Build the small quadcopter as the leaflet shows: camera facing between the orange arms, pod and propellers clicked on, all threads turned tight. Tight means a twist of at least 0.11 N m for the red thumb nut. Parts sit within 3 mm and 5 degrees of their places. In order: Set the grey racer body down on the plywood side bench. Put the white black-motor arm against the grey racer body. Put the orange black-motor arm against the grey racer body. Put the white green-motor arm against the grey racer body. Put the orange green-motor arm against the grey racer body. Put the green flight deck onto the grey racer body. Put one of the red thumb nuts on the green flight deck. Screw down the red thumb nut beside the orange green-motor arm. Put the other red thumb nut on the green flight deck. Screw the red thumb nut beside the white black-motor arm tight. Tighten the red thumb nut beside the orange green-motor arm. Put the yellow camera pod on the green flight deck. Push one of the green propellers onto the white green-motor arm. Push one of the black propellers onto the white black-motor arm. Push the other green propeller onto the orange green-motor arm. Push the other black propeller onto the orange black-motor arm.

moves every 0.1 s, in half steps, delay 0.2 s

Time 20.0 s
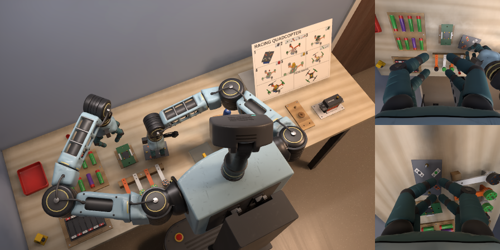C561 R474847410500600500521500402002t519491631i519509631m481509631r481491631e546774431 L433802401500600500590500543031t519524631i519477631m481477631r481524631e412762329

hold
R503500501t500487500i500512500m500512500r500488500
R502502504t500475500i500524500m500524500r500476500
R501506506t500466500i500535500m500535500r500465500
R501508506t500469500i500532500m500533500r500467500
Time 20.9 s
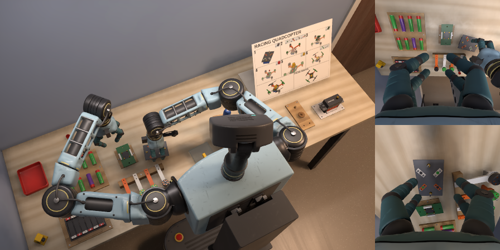C561 R474848412500600500522500402079t519451631i519547632m481547631r481453631e546774430 L433802401500600500590500543031t519524631i519477631m481477631r481524631e412762329

R499512513
R501510513
R500510511
R500508511
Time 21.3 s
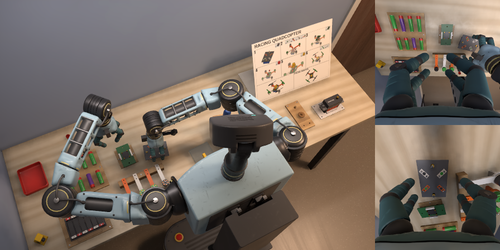C561 R473850414500600500522500402084t519450631i519550631m481550631r481450631e546776430 L433802401500600500590500543031t519524631i519477631m481477631r481524631e412762329

R501506508
R501504506
R502502504
hold
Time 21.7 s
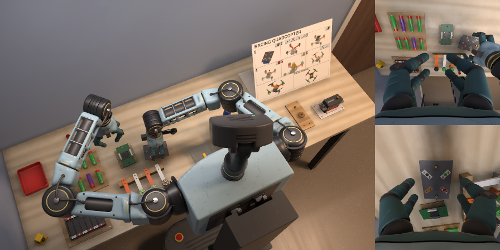C561 R473852416500600500522500402084t519450631i519550631m481550631r481450631e546776430 L433802401500600500590500543031t519524631i519477631m481477631r481524631e412762329

R502500499500500500500
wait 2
R504498498
R504506498
R504520498
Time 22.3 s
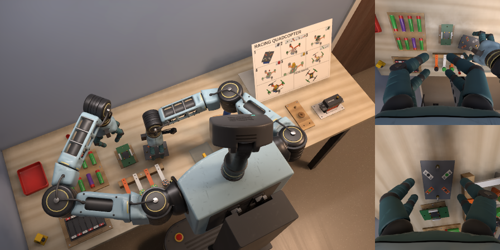C561 R473852416500600500522500402084t519450631i519550631m481550631r481450631e546776430 L433802401500600500590500543031t519524631i519477631m481477631r481524631e412762329

R504534498
R504538498
R504536498
R502528499
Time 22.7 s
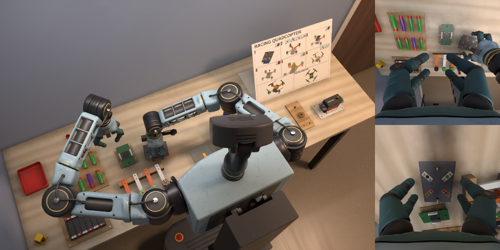C561 R473857416500600500521500402084t519450631i519550631m481550631r481450631e545779429 L433802401500600500590500543031t519524631i519477631m481477631r481524631e412762329

R502520499
hold
hold
hold
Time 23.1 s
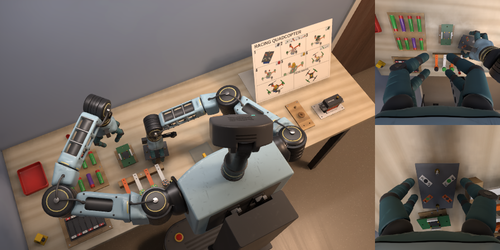C561 R473861416500600500522500402084t519450631i519550631m481550631r481450631e545781428 L433802401500600500590500543031t519524631i519477631m481477631r481524631e412762329

hold
Rt500504500i500494500m500495500r500505500
hold
Rt500505500
Rt500505500i500495500m500495500r500505500
Rt500505500i500495500m500495500r500505500
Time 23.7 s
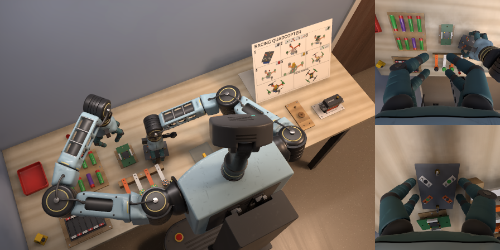C561 R473861416500600500522500402075t519453631i519545631m481546631r481454631e545781428 L433802401500600500590500543031t519524631i519477631m481477631r481524631e412762329

Rt500505500i500495500m500495500r500505500
Rt500505500i500499500m500495500r500505500
Rt500502500i500496500m500497500r500503500
Rt500506500i500489500m500490500r500510500
Rt500510499i500482499m500483499r500516499
Rt500512499i500480498m500481498r500518498
Ri500481498
hold
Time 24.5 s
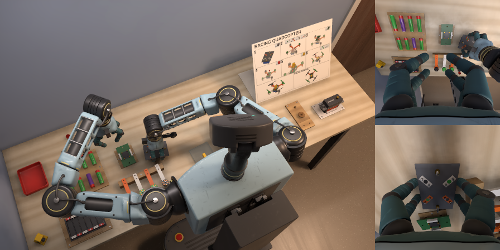C561 R473861416500600500522500402067t519459631i519541631m481541631r481459631e545781428 L433802401500600500590500543031t519524631i519477631m481477631r481524631e412762329

hold
R503494501
R504488505
R506486515500496500500
R509486527500492500500
R511490541500488500500
R513492551501486502500
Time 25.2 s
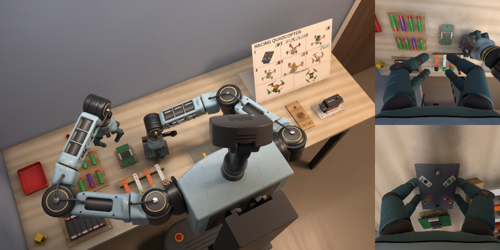C561 R474860418500600500523500403067t519459631i519541631m481541631r481459631e546780429 L433802401500600500590500543031t519524631i519477631m481477631r481524631e412762329

R515494561501482502500
R517496565501482502500
R517498565500482500500
R514500559500484500500
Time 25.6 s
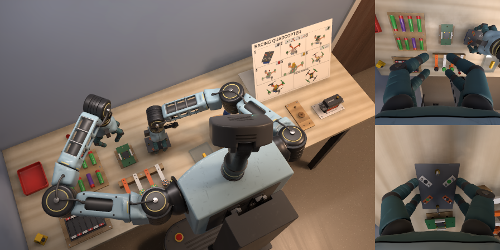C561 R476859428500600500532500405067t519459631i519541631m481541631r481459631e549779431 L433802401500600500590500543031t519524631i519477631m481477631r481524631e412762329

R513502551502486499500
R511506541502488499500
R508508525
R505508513
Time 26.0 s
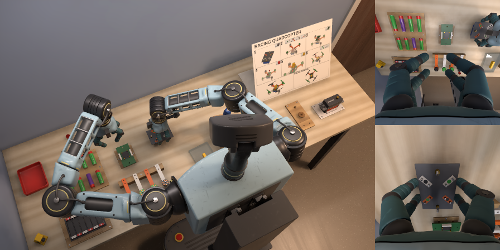C561 R478860438500600500541500409067t519459631i519541631m481541631r481459631e550780432 L433802401500600500590500543031t519524631i519477631m481477631r481524631e412762329

R504506505
hold
hold
hold
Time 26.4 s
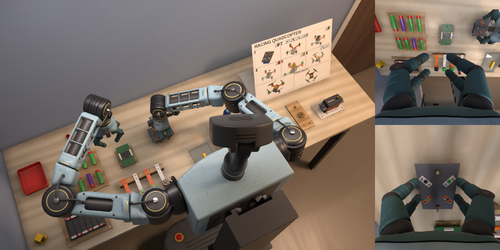C561 R478861439500600500542500409067t519459631i519541631m481541631r481458631e550781432 L433802401500600500590500543031t519524631i519477631m481477631r481524631e412762329

Rt500505500i500491500m500491500r500509500
Rt500501500i500501500m500501500r500501500
Rt500498500i500502500m500502500r500498500
Rt500496500i500504500m500504500r500496500
Rt500491500i500508500m500508500r500491500
Rt500491500m500508500
Rt500495500m500506500r500495500
Ri500502500m500502500
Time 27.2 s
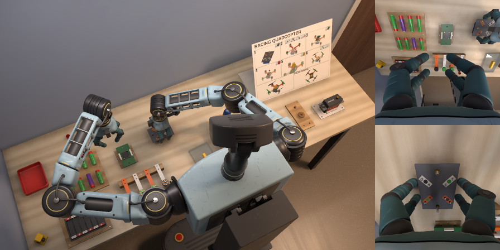C561 R478861439500600500542500409079t519452631i519547631m481547631r481453631e550781432 L433802401500600500590500543031t519524631i519477631m481477631r481524631e412762329

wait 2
R504492498
R504480498
R504464498
R502448499
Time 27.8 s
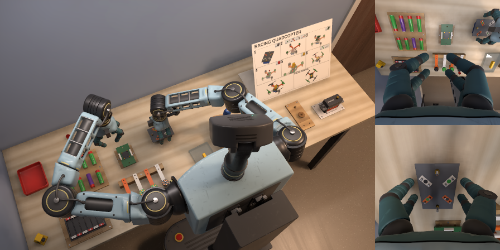C561 R478860439500600500542500409085t519449631i519550631m481551631r481450631e550780432 L433802401500600500590500543031t519524631i519477631m481477631r481524631e412762329

R502440499
R502442499
R504454498
hold
